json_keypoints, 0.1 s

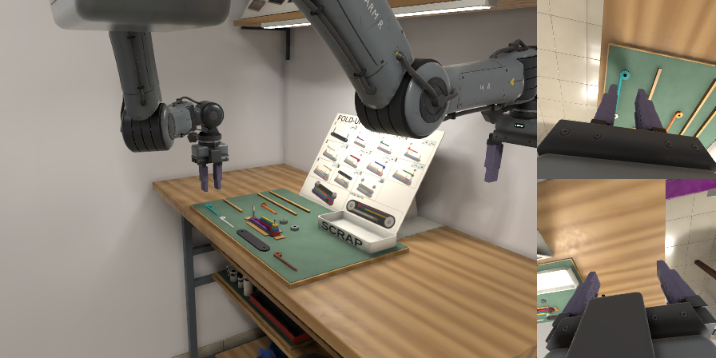R 636 -194 224, 0 0 -100, 0 -100 0, 94. L 314 503 83, 0 0 -100, 100 1 0, 30. Base. Camera -161 -628 452, 49 83 -28, 86 -51 0
{"right": {"points": [636.4, -193.6, 343.8, 636.4, -136.5, 223.8, 636.5, -250.5, 223.7]}, "left": {"points": [314.2, 503.5, 202.8, 339.2, 503.3, 82.8, 289.0, 503.0, 82.9]}, "base": [0.0, 0.0, 0.000]}

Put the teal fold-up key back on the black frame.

{"right": {"points": [636.5, -193.8, 343.9, 636.5, -136.8, 223.9, 636.5, -250.8, 223.9]}, "left": {"points": [309.5, 515.0, 179.8, 334.7, 515.2, 59.9, 284.4, 514.9, 59.8]}, "base": [-0.1, 0.1, 0.000]}
